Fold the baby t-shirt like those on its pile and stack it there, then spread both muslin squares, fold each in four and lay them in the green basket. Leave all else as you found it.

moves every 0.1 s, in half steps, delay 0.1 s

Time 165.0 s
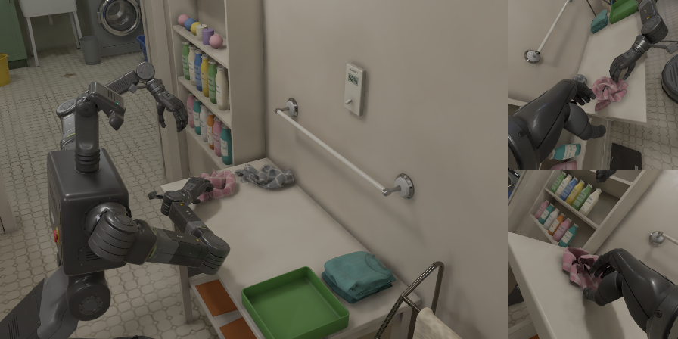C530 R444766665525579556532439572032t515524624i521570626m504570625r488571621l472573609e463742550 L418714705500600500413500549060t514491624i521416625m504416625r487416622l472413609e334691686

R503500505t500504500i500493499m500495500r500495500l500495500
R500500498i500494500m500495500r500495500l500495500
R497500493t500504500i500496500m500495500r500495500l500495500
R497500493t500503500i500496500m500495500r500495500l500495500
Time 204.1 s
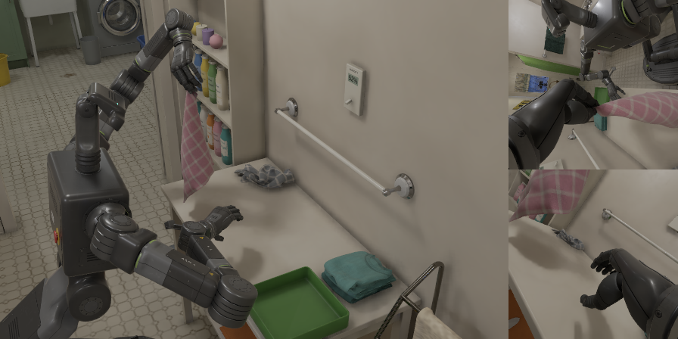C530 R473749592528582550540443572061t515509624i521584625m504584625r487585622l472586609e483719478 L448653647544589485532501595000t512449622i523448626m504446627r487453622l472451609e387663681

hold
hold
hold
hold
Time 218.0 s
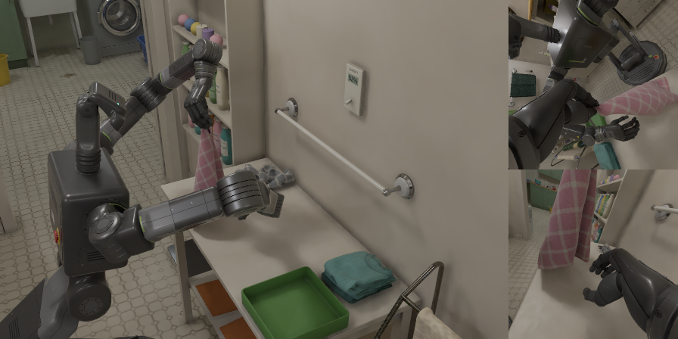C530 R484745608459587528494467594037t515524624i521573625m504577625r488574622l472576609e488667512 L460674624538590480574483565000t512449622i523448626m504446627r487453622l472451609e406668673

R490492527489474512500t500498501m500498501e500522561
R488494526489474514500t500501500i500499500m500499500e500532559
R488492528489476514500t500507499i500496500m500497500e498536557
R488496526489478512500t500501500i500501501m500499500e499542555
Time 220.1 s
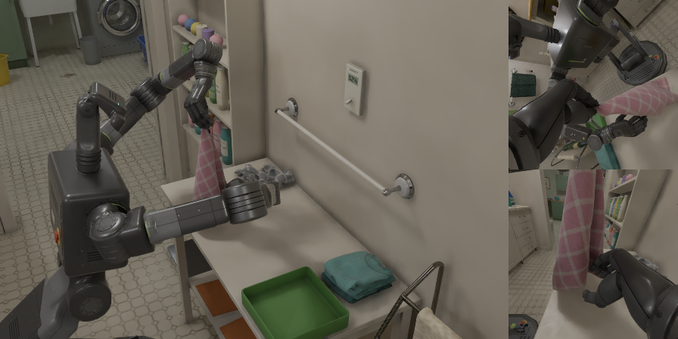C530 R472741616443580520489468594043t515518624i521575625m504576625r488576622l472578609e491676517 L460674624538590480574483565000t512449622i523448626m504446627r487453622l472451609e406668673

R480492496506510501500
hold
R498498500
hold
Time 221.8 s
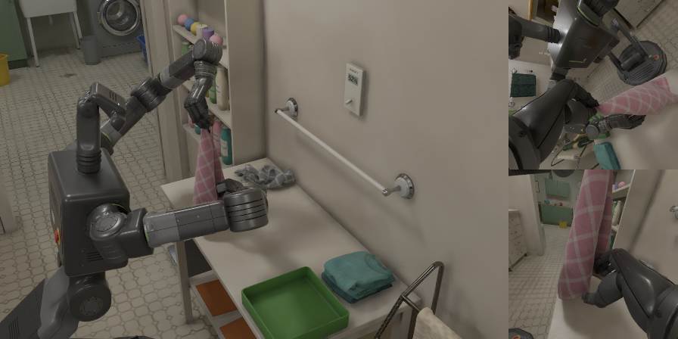C530 R466740615444578528497464593051t515514624i521579625m504580625r487580622l472582609e492677511 L460674624538590480574483565000t512449622i523448626m504446627r487453622l472451609e406668673

hold
hold
Rt500503500i500497500m500497500r500497500l500497500
R498498498t501506500m500498500r500494500l500494500
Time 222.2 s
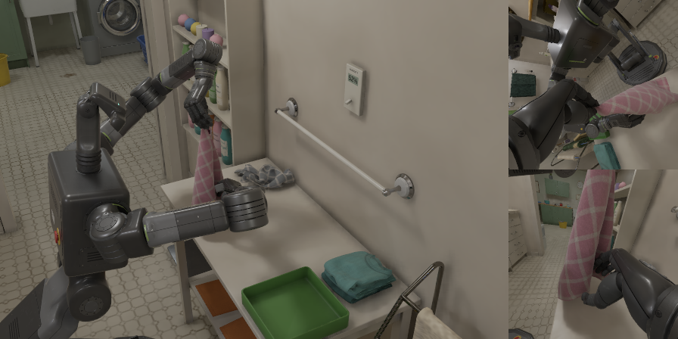C530 R465740615444578528497464593051t515514624i521579625m504580625r488580622l472582609e491677511 L460674624538590480574483565000t512449622i523448626m504446627r487453622l472451609e406668673

Rt500502500i500498500m500498500r500498500l500498500
Rt500505500i500497500m500498500r500495500l500496500
Rt500502500m500497500r500498500l500498500
R496498497t500502500i500499500m500499500r500495500l500495500
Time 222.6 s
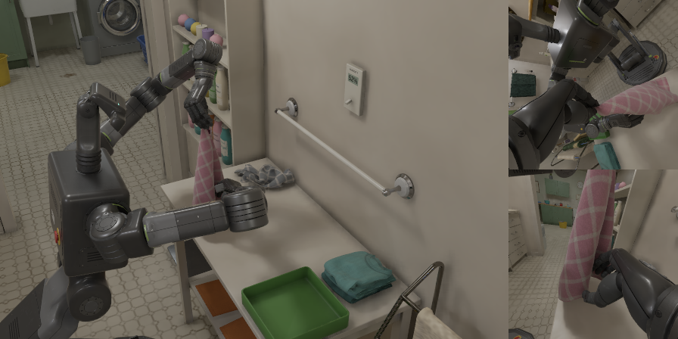C530 R465740615444578528497464593043t515518624i521576625m504577625r488575622l472577609e491677511 L460674624538590480574483565000t512449622i523448626m504446627r487453622l472451609e406668673

Rt501509498i500495499m500497499r500496500l500496500
Rt500501500i500499500m500499500r500498500l500498500
Rt500506500i500496500m500497500r500497500l501498500
Rt499499501m500496500r500500499l501500500
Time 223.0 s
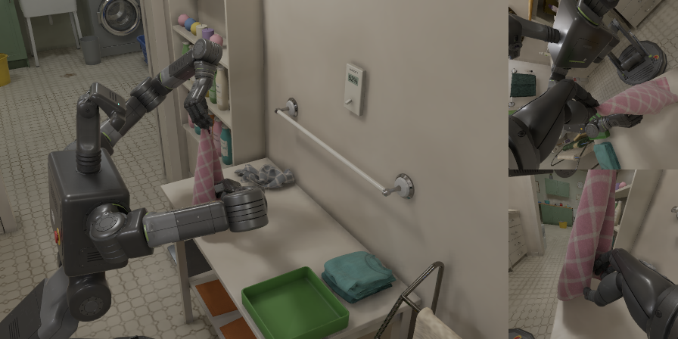C530 R464740615444578528497464593036t516523624i521573625m504575625r488571622l472573609e491677511 L460674624538590480574483565000t512449622i523448626m504446627r487453622l472451609e406668673

R496498499t500508499i500496500m500497500r500498500l500497500
Rt501518495i500491498m500495498r500497500l500496500
Rt502518495i500490498m500495499r500496500l500496500
R498496498m500495499r500496500l500496500
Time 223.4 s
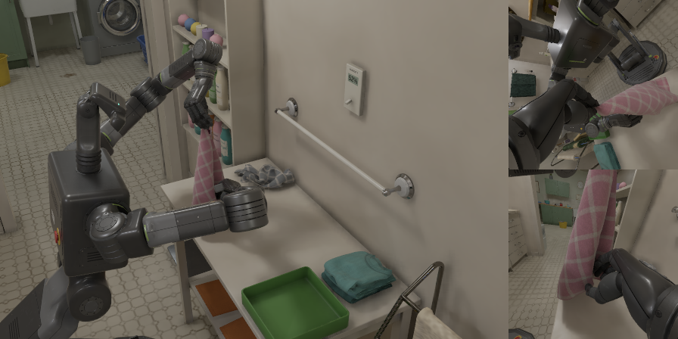C530 R464740615444578528497464593016t516536621i521565624m504569624r488568622l472570609e491677511 L460674624538590480574483565000t512449622i523448626m504446627r487453622l472451609e406668673

Rt500504500r500496500l500496500
Rt500503500i499497500m500497500r500496500l500496500
R496498497t500506498i499495499m500496499r500497500
Rt501509496i500493498m500495499r500497500l500497500
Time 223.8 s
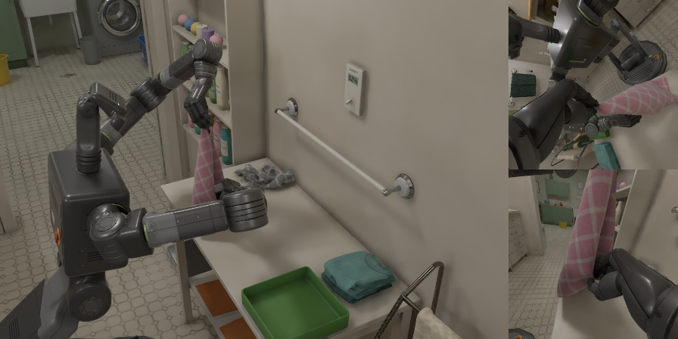C530 R464740615444578528497464593003t517544620i521559623m504565624r488563622l472565609e491677510 L460674624538590480574483565000t512449622i523448626m504446627r487453622l472451609e406668673

Rt501512495i500491497m500494499r500497500l500497500
hold
R496498497t501514494i499489497m500496499r500498500l500498500
Rt501515493i499488496m500495499r500498500l500498500
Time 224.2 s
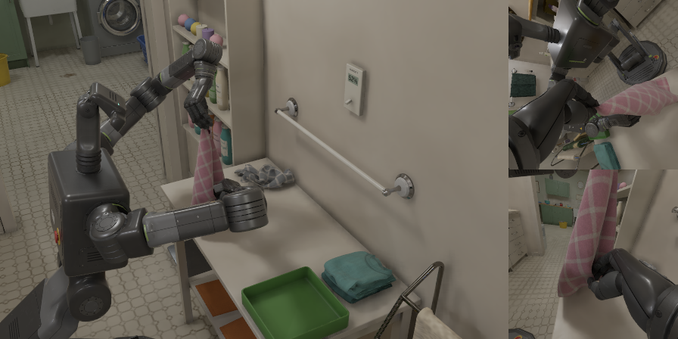C530 R464740615444578528497464593000t517545620i521559624m504560623r488560622l472561609e491677510 L460674624538590480574483565000t512449622i523448626m504446627r487453622l472451609e406668673

R496496499t501516493i500487496m500494499r500497500l500498500
Rt502517492l500498500
Rt502518492i500486495m500494498r500498500l500498500
R496498497t501519491i499485495m501493498r500498500l500497500
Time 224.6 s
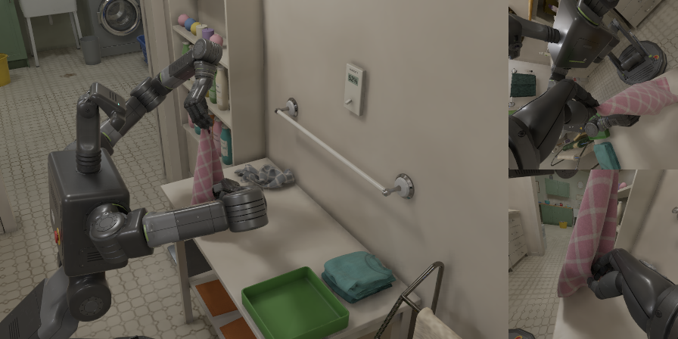C530 R463739615444578528497464593000t517545621i522559625m504559624r488557622l472559609e491677510 L460674624538590480574483565000t512449622i523448626m504446627r487453622l472451609e406668673

Rr500498500
R498498498i498484494m500492497r500498500
Rt501520490i498484494m500492497r500498500l500498500
Rt501521490
hold
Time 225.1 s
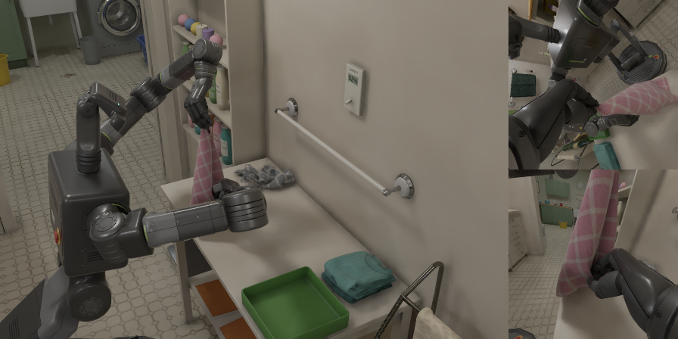C530 R463740614444578528497464593000t517545621i520559625m504558625r488554622l472556609e491676510 L460674624538590480574483565000t512449622i523448626m504446627r487453622l472451609e406668673

Ri500483493m500492497r500499500
Rt502521489i500482493
Rt502522489r500499500l501499500
hold
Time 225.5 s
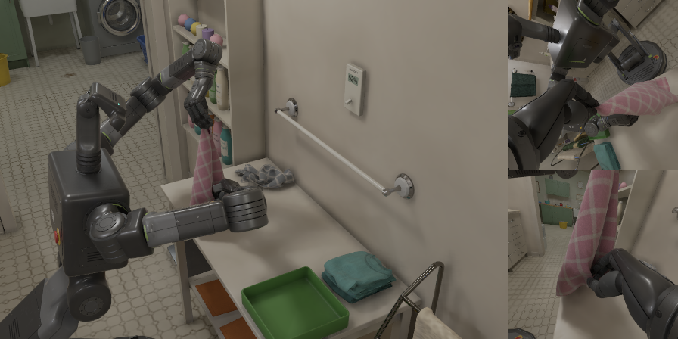C530 R463740614444578528497464593000t517545622i521559626m503558625r488553622l472555609e491677510 L460674624538590480574483565000t512449622i523448626m504446627r487453622l472451609e406668673

Rr500499500
Rm501491496
hold
Ri499481492
hold
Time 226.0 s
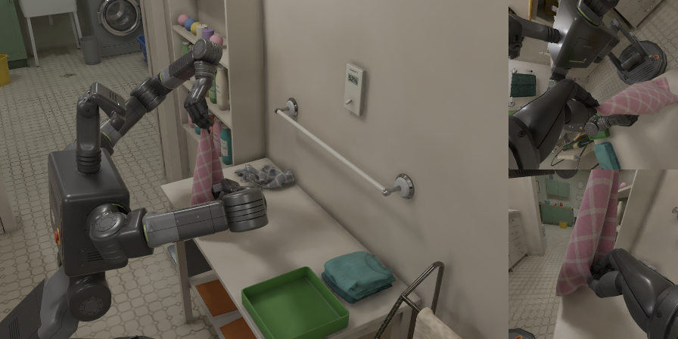C530 R463740614444578528497464593000t517545622i520559626m504558625r488552622l473554609e491677510 L460674624538590480574483565000t512449622i523448626m504446627r487453622l472451609e406668673

hold
hold
hold
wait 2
R510496502501500496500 L498498498500486502500
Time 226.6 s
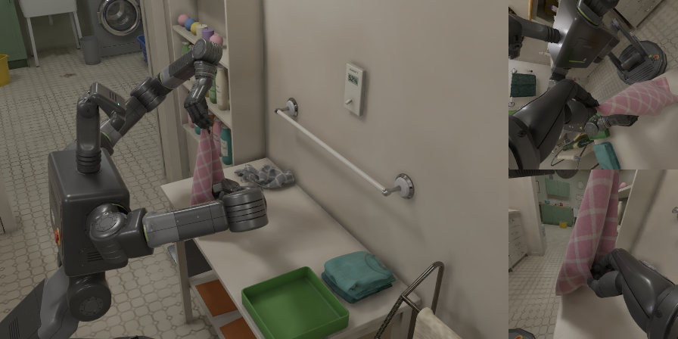C530 R463740614444578528497464593000t516545622i519559626m504558625r488552622l473554609e491677510 L460674624538590480574483565000t512449622i523448626m504446627r487453622l472451609e406668673

R523496507499500494500 L498498498499474506500
R531494510500500492500 L496498497498468508500e480494510
R531494510500500492500 L496500497496468507500
R532492511502500490500 L496498497497468505500
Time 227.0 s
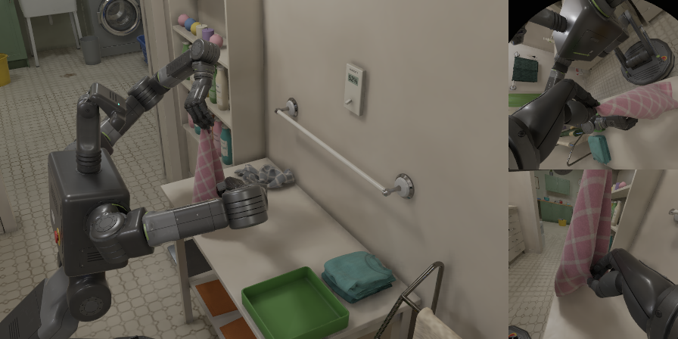C530 R468739616448581528495464593000t516545622i519559626m504558625r488552622l473554609e491675512 L460674624538592486562486577000t512450622i523448626m504446627r487453622l472451609e404668674

R534490513502500488500 L496500497497468505500
R536488516500500488500 L495500497497468505500
R538488516500500488500 L494502499495466505500
R538488516501500486500 L494502499495466505500
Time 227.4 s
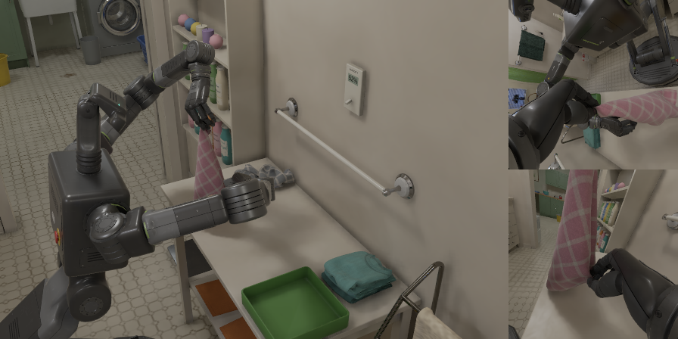C530 R477737620455585529492464593000t516545622i519559626m504558625r488552622l473554609e490673515 L459674624536593493540492591000t512450622i523448626m504446627r487453622l472451609e398668678

R535486518503500486500 L494504499495468505500e470500514
R535482518503500486500 L493504496495468505500
R535482518503500486500 L493502496493468505500
R533480519501500484500 L492504498493468505500
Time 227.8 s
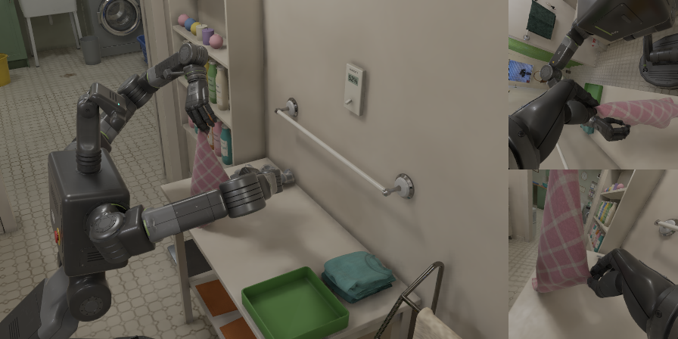C530 R484735623462588530489464593000t516545622i519559626m504558625r488552622l473554609e490671518 L458676624534594497521496598000t512450622i523448626m504446627r487453622l472451609e394668680

R532480521503500484500 L494506499493468503500
R530478523503500484500 L492506498493468503500
R530478523503500484500 L493506496493468503500
R528476522503500484500 L492506498493468503500
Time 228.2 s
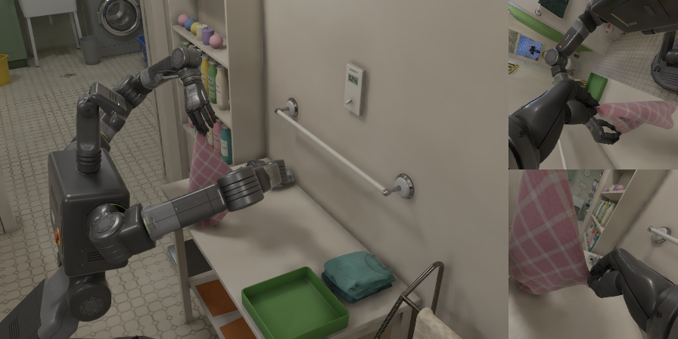C530 R492731629474591531484464592000t516545622i519559626m504558625r488552622l473554609e488669524 L457678624532595500495501600000t512450622i523448626m504446627r487453622l472451609e387669683

R524476521503500484500 L490506498493468503500e465496509
R522474521503500484500 L490506498494468501500
R522474523503500484500 L490506498494468501500
R520474523505500485500 L490510498492468500500
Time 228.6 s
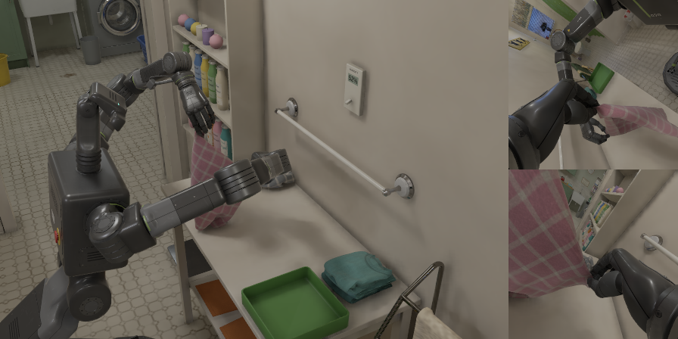C530 R497727633482593533480464591000t516545622i519559626m504558625r488552622l473554609e487667527 L455679625531595503475505597000t512450622i523448626m504446627r487453622l472451609e381669684

R518474522505500485500 L490510498492468500500
R516472522505500485500e497502514 L490508498494468501500e481504504
R514472523505500485500e497502516 L488508498494468501500e471498504
R512472521505500485500e494496517 L489508496492468498500
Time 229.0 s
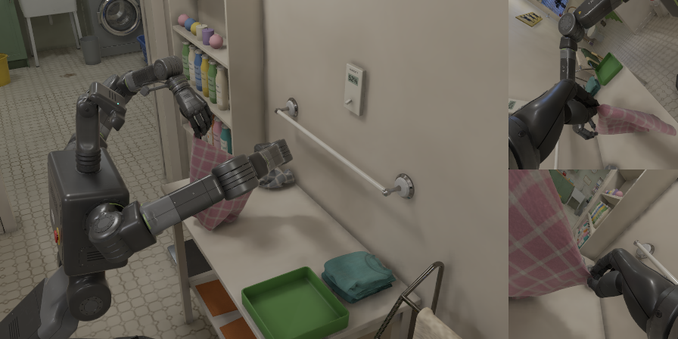C530 R502721639494593537476463590000t516545622i519559626m504557625r488552622l473554609e485666531 L453682625529596505451511587000t512450622i523447626m504446627r487453622l472451609e373670686

R510474520503500486500e492494519 L488508498492468498500
R508470522505500487500 L490508498492468498500
R506470522505500487500 L490508498494468499500
R506470522505500487500 L491508496495470497500
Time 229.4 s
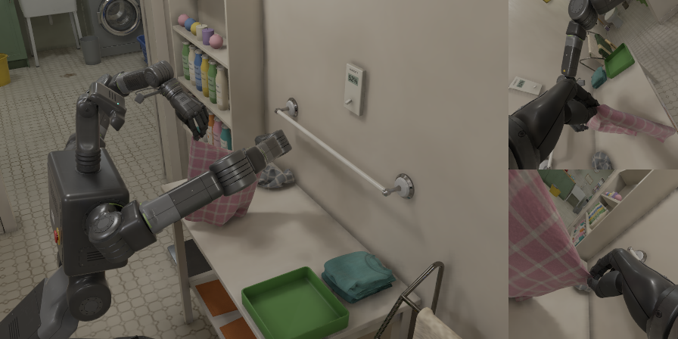C530 R504716644501592539472463589000t516545622i519559626m504557625r488552622l473554609e484665534 L451684625529596506435515574000t513450622i523447626m504447627r487453622l472451609e369670687

R504470521504500489500 L491508496495470497500
R502472519504500489500 L490508498493468496500
R499474516504500489500 L490508498493468496500
R499474516504500491500 L490506498495468497500
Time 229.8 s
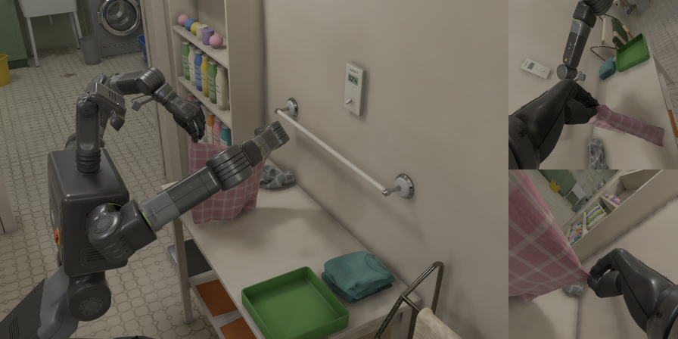C530 R505711649509591541469463588000t516545622i519559626m504557625r488552622l473554609e482663537 L450686625530595508420520557000t513450622i523447626m504447627r487453622l472451609e364670687

R499474514504500491500 L493504496495468497500
R497476514504500491500 L493504496495468495500e493486494
R496480511504500493500 L493504496495470495500e491486496
R497486505 L495502497496482497500
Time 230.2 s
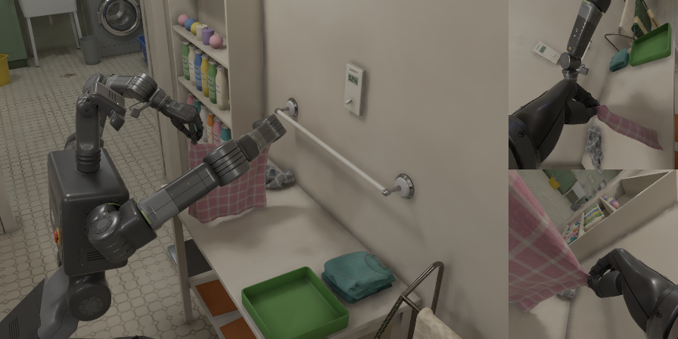C530 R505706653515589544466463587000t516545622i519559626m504557625r488552622l473554609e479661540 L448688625531595511410525534000t513450622i523447626m504447627r487453622l472451609e362667686

hold
hold
hold
hold
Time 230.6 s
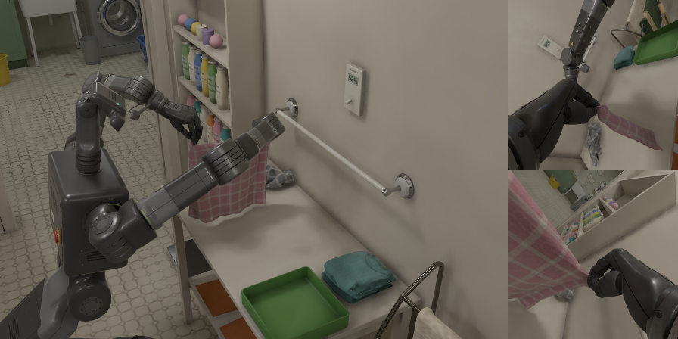C530 R505705653516588544466463587000t516545622i519559626m504557625r488552622l473554609e479661540 L448688625531595511409526532000t513450622i523447626m504447627r487453622l472451609e362667686

hold
hold
R501496496 L499498494
hold
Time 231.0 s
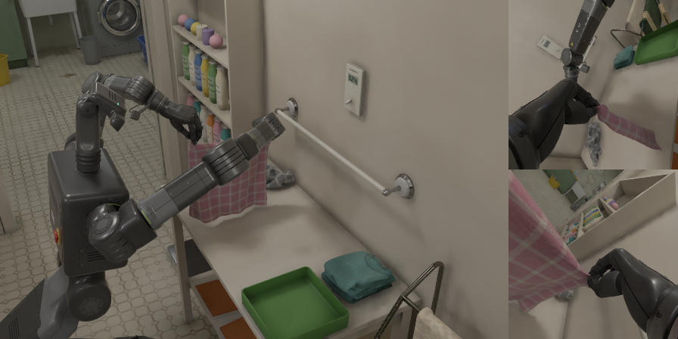C530 R505705653516588544466463587000t516545622i519559626m504557625r488552622l473554609e479661540 L448688625531595511409526532000t513450622i523447626m504447627r487453622l472451609e362667686

hold
R499498496
hold
hold
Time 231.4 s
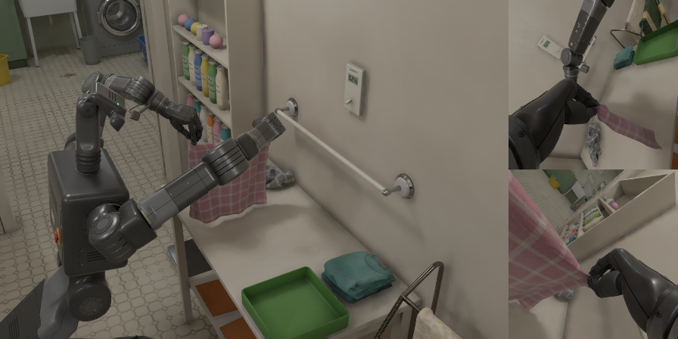C530 R505705653516588544466463587000t516545622i519559626m504557625r488552622l473554609e479661540 L448688625531595511409526532000t513450622i523447626m504447627r487453622l472451609e362667686

hold
hold
hold
hold
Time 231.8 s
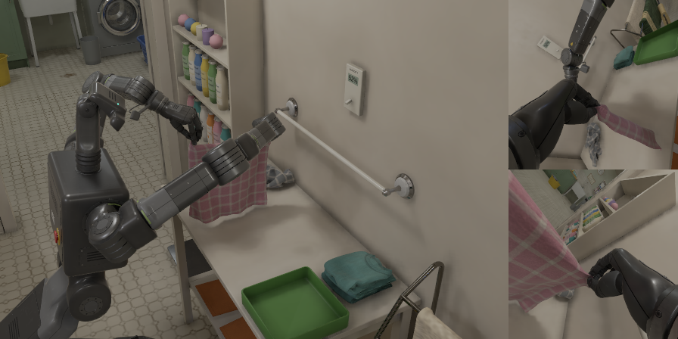C530 R505705653516588544466463587000t516545622i519559626m504557625r488552622l473554609e479661540 L448688625531595511409526532000t513450622i523447626m504447627r487453622l472451609e362667686

hold
hold
hold
hold
hold
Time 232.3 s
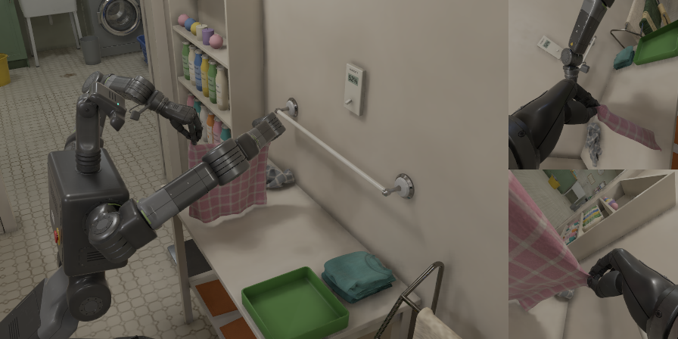C530 R505705653516588544466463587000t516545622i519559626m504557625r488552622l473554609e479661540 L448688625531595511409526532000t513450622i523447626m504447627r487453622l472451609e362667686

hold
hold
hold
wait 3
R507508485 L506510483500500502500
